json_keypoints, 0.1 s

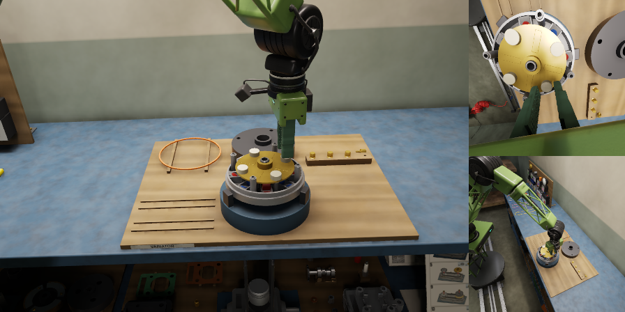R 848 -141 127, 0 0 -100, 78 62 0, 26. Base. Camera 218 -441 538, 71 48 -51, 54 -84 -4
{"arm": {"points": [848.0, -140.7, 246.7, 830.2, -155.1, 126.7, 866.0, -126.5, 126.7]}, "base": [0.0, 0.0, 0.000]}

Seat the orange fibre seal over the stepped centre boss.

{"arm": {"points": [846.1, -116.2, 259.7, 830.0, -128.9, 139.7, 862.1, -103.7, 139.7]}}
